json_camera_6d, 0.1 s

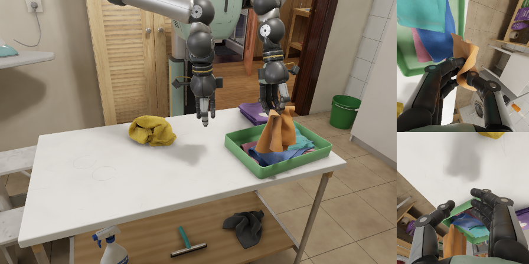R 23 -47 907, 7 86 51, 5 -51 86, 30, tips 0 -25 145, 23 23 146, 0 23 147, -23 23 147. L 238 -63 857, 12 98 16, 39 11 -92, 0, tips 0 5 143, 23 -4 144, 0 -12 147, -23 -5 144. Base. Camera 1374, 3 -86 -51
{"right": {"position": [0.023, -0.047, 0.907], "rotation": [-0.996, 0.033, 0.080, 0.052, -0.512, 0.857], "gripper": 0.030, "thumb": [0.000, -0.025, 0.145], "index": [0.023, 0.023, 0.146], "middle": [0.000, 0.023, 0.147], "ring": [-0.023, 0.023, 0.147]}, "left": {"position": [0.238, -0.063, 0.857], "rotation": [0.914, -0.172, 0.367, 0.387, 0.105, -0.916], "gripper": 0.000, "thumb": [0.000, 0.005, 0.143], "index": [0.023, -0.004, 0.144], "middle": [0.000, -0.012, 0.147], "ring": [-0.023, -0.005, 0.144]}, "base": [0.000, 0.000, 0.000]}

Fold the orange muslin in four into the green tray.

{"right": {"position": [0.025, -0.046, 0.907], "rotation": [-0.996, 0.012, 0.083, 0.066, -0.507, 0.860], "gripper": 0.030, "thumb": [0.000, -0.025, 0.145], "index": [0.023, 0.023, 0.146], "middle": [0.000, 0.023, 0.146], "ring": [-0.023, 0.023, 0.146]}, "left": {"position": [0.239, -0.060, 0.855], "rotation": [0.908, -0.179, 0.379, 0.399, 0.092, -0.912], "gripper": 0.000, "thumb": [0.000, -0.003, 0.140], "index": [0.023, -0.003, 0.144], "middle": [0.000, -0.003, 0.144], "ring": [-0.023, -0.003, 0.144]}, "base": [0.000, 0.000, 0.000]}
